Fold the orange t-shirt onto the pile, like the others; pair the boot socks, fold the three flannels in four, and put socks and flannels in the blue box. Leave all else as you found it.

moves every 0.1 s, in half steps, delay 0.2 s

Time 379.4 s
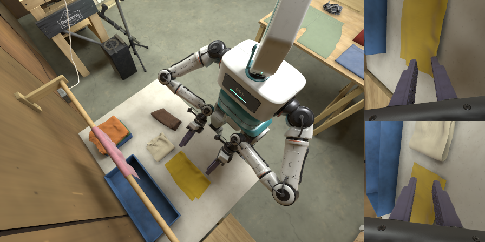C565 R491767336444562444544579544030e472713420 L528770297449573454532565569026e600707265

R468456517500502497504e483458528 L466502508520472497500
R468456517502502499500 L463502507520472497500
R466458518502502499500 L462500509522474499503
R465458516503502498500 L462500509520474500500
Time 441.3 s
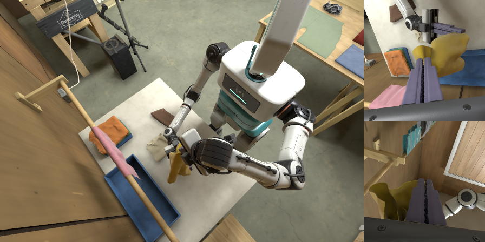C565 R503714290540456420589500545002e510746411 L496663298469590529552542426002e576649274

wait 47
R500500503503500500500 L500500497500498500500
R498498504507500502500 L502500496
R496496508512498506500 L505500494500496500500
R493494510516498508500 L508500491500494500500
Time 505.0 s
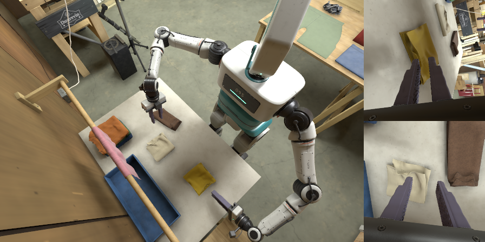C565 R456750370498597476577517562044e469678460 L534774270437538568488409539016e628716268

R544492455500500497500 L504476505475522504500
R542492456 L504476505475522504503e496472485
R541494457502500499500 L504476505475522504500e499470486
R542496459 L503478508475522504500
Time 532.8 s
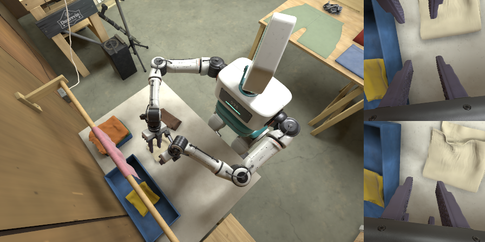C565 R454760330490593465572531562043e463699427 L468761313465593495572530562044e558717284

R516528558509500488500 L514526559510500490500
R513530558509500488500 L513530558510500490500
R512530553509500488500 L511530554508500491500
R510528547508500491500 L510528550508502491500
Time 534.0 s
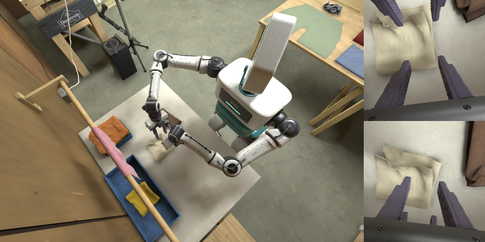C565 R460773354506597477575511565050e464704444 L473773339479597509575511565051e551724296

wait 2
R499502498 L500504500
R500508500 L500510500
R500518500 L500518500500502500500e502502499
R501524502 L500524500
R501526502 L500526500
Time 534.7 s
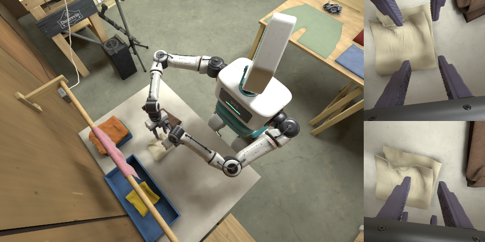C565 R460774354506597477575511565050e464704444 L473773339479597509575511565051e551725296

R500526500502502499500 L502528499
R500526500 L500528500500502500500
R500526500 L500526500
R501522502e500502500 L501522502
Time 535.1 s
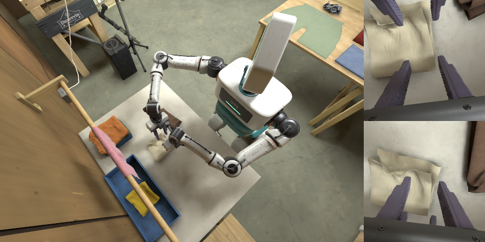C565 R460779354506597478576510564050e464706444 L474779338479597509576510564051e552727296

R500518500 L500518500
R500510500 L500512500
R500508500 L500506500
L500502500
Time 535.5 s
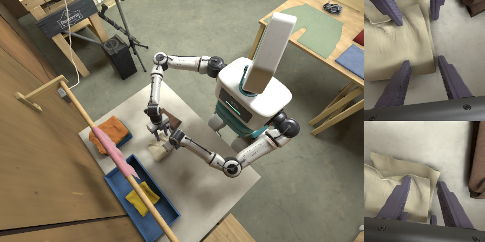C565 R460784355506597478576510564050e464707443 L474784339479597509576510564051e553729296

hold
hold
R500500500 L500502500
R500502500 L498504501
R500504500
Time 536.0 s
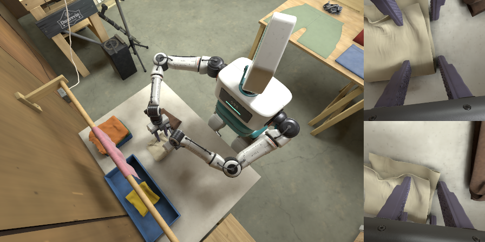C565 R460785355506597478576510564050e464708443 L474785338479597509576511564051e553730296

R500504500 L500502500
R499504498500502500494 L499502498500502500494
R498504497
R496506495500500500489 L496500498502500499488
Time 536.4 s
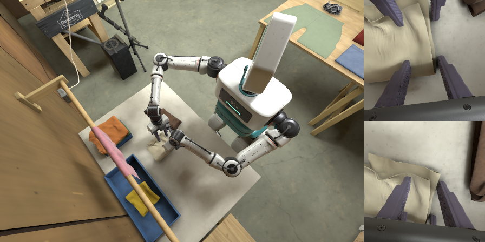C565 R460786355506597478576510564050e464708443 L473786339479597509576511564051e553730296

R495506494 L495500496
R494504492498500501492 L494502495500500500494
R491502492
R495504494498500501494 L495502496500500500494
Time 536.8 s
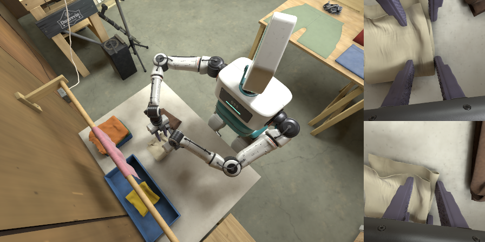C565 R460786354507597479576509564041e464708442 L473786338479597510577510563039e553730297

R495504494 L495504496
R496504495500500500495 L495504496500500500494
R495506494 L494504495
R495506496500500500494 L495504496500500500494
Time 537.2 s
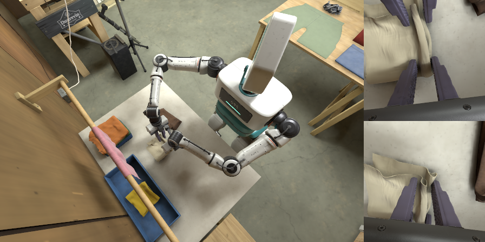C565 R458786353506597478576510564028e464708441 L472786337479597510577510563028e553729297

R496506498 L496504495
R497506500500500500495 L496504495499500498494
R496506498 L494506495
R496506498502500499495 L495506496500500500496
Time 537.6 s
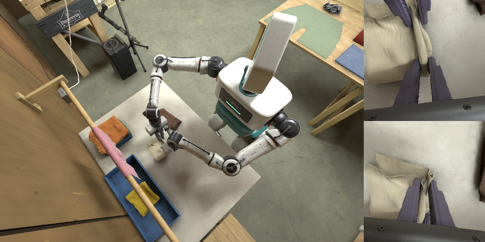C565 R458786352506597477576510564016e464708440 L471786337479597510577510563017e552729297

R495508496 L495506494
R493508498 L495506494500500500495
R494508499 L494506495500498500495
R494508499
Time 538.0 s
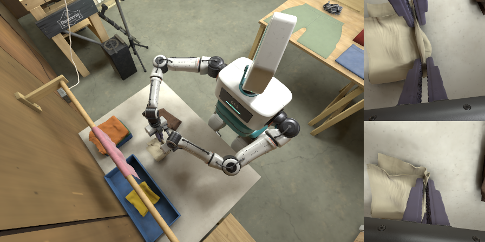C565 R457786351506597477576510564008e464708439 L470786336479597510577511563009e552729298

L498506497
hold
hold
hold
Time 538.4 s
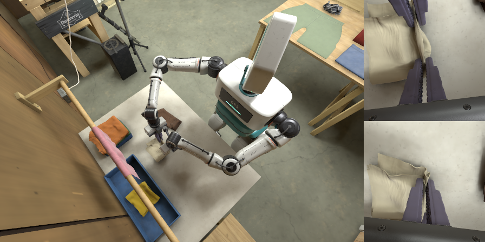C565 R456786350506597477576510564008e463708439 L469786335478597510576511564007e552729298

R498510501
hold
hold
hold
R500508503
L500508497
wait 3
R498506501 L498504497
R498500501500500500500 L498500497
R497492500498500504500 L498492497497500502500
R496482498496500505500 L498482497495500504500
R495474496495500506500 L496474495495500506500
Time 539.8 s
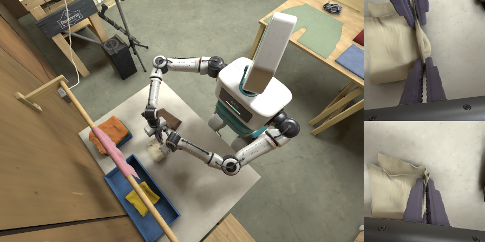C565 R456786350506597477576511564007e463708439 L469786335479597510576511564007e552728298

R492472496495500506500 L494470495493500508500
R491470494493502508500 L491470492493500508500
R492470493493500508500 L491472492493500508500
R491470492493500508500 L493472490493500508490
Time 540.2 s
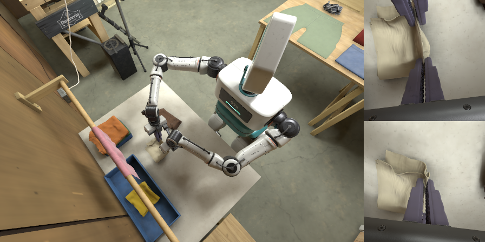C565 R455781350501597474576516563006e464707441 L468781334474596506576517563004e552726297

R490472490494500509500 L492472489493500508500
R491476492494500509500 L492474489493500508500
R492480493495500506500 L493480490495500506500
R494484495 L494486495
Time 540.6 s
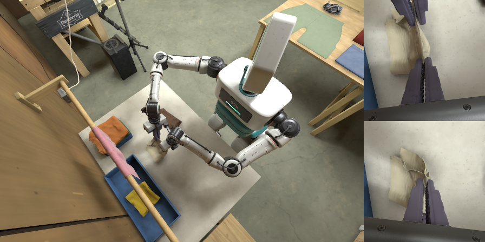C565 R453775348495595469574524562006e464705443 L466775332468595501575524562004e552724295

R496490495498500501500 L496492498497500502500
R498496497498500501500 L499496498
hold
hold
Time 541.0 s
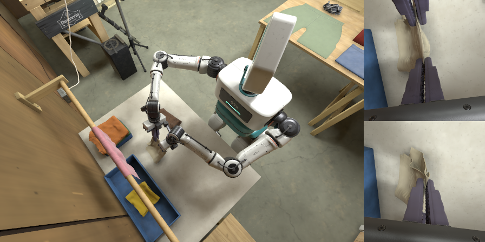C565 R452771346492594466574528562006e464704444 L465771331465594498574529561004e551722295

hold
hold
R499496498 L499496498
R496490495500500503500 L498490494500500503500
R496482491496500505500 L496482491496500505500
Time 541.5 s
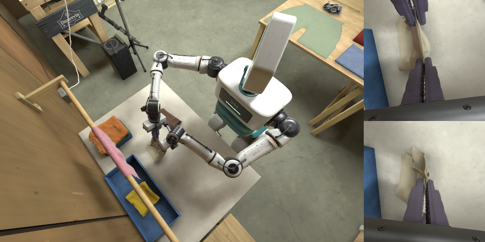C565 R452771346492594466574529561006e464704444 L465771331465594498574529561004e551722294

R495476486495500506500 L495474486495500506500
R492468483493498508500 L494468482493500508500
R493464478493498508500 L493466478493498508500
R492464476493498510500e499484496 L495466476494498509500
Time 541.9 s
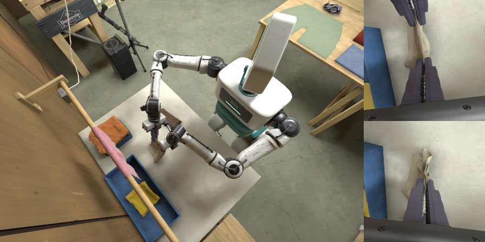C565 R450766344488592463572533561006e464703444 L464766329461592495573534560004e552721293

R492466476493500510500 L495466476494500509500
R495468476493500508500 L495468476492500509500
R495468474493498508500 L495468474492498509500
R495470474492498509500 L497470472492498509500
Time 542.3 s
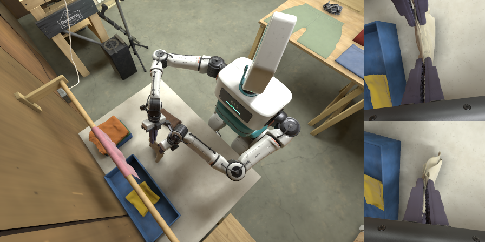C565 R449760339483590459569541560006e464700442 L462760324456589491570540559004e553718290

R497470472492500509500 L497470472493500508500
R497472472494500509500 L499472471493500508500
R497472470493500510500 L499472468493500510500
R501472467492500509500 L501472467493500510500
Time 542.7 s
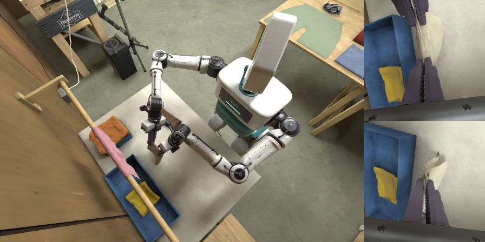C565 R448752333478585453566549557006e464699440 L461752318450585485566549557004e555715287

R502472469492500509500 L502472466493500508500
R502474466493500508500 L502474466493500508500
R504476465493500508500 L504476465492500509500
R503476463492500509500 L504478462492500509500
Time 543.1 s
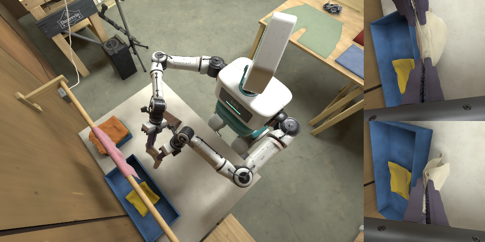C565 R448747326473581449563556555006e463698436 L462747311445581481563555554004e558713283

R504478462492500509500e501486474 L504480462493500508500
R504480462493500510500e500488473 L504482462493500508500e520492477
R503482463493500510500 L504482462492500509500e522490479
R503484463492500509500 L501484462492500509500
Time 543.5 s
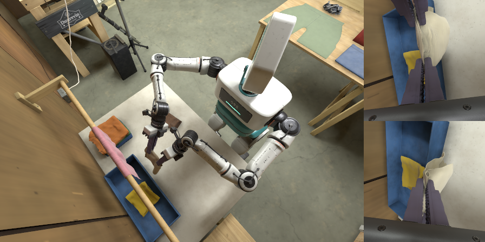C565 R449741317467576444558563551006e463696430 L463741302439576477559563551004e562712278

R503486463492500509500 L503488463492500509500
R504488462492500509500 L503490460493498510500
R506488461492500509500 L505490459493498510500
R503490460493500510500 L505490459492500509500
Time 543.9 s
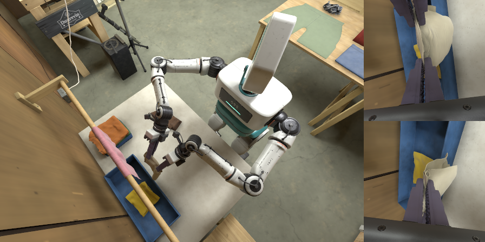C565 R450738309462570440554570547006e463695424 L463738294434570472554570546004e567711274

R503492460493500510500 L503490460490500510500
R503492460492500509500 L501492462492500509500
R504494465492500509500 L503496463493500508500
R503496470493500508500 L503496470493500508500
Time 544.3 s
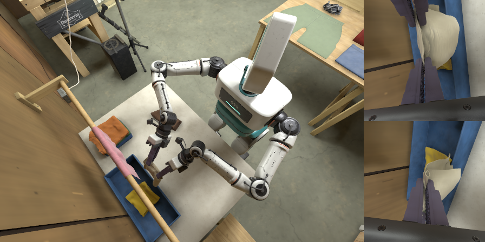C565 R451735300457564436548576543006e464696418 L464736285429563468549577542004e573713270

R502496476495500506500 L503498478495500506500
R499498486 L501498484
R501500492498500501500 L500498490498500501500
R500500497498500501500 L499498496498500501500
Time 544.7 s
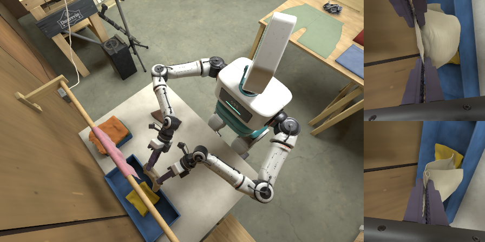C565 R451734294454558433545580540006e464697413 L464735279426558465545580539004e578714267

hold
hold
hold
hold
hold
